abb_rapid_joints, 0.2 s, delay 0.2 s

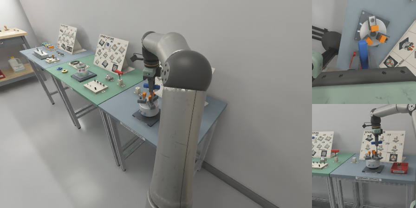R joints 71 24 36 81 -14 80 -60, 411 -381 218, 1 0 -100, 42 -91 1, 17. Torso joints 431. Camera -12 84 606, 51 -60 -61, -76 -65 0
MoveAbsJ [71.3,23.9,36.1,80.5,-14.0,79.7,-60.1], vmax, fine, tool0;
g_MoveTo 17.2;
Set_torso [431.4];

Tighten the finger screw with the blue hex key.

MoveAbsJ [63.6,22.5,25.2,80.2,-9.4,79.7,-13.7], vmax, fine, tool0;
g_MoveTo 7.9;
